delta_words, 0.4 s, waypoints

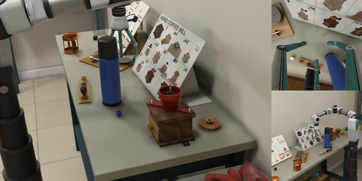R -86 600 1472, 0 100 0, 7 0 -100, 87, tips 0 -50 200, 43 25 199, -43 26 199. Base. Camera 733, -2 46 89, 100 4 0

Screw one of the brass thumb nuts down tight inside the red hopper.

R left 147 down 46 away 59 ccw 5 open 1i500501500m499500500 B500500500
